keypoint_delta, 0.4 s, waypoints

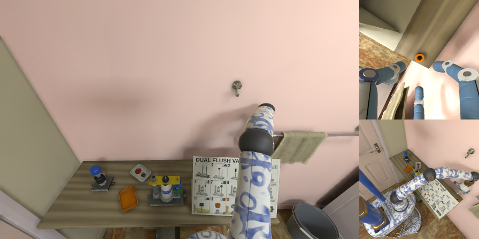R 417 574 560, 0 100 -1, -1 1 100, 56, tips 0 -36 147, 32 18 146, -31 18 147. Base. Camera 775, 0 55 83, 100 0 0

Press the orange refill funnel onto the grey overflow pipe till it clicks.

R524640514501500507500499498t500501500i499500500m501500500
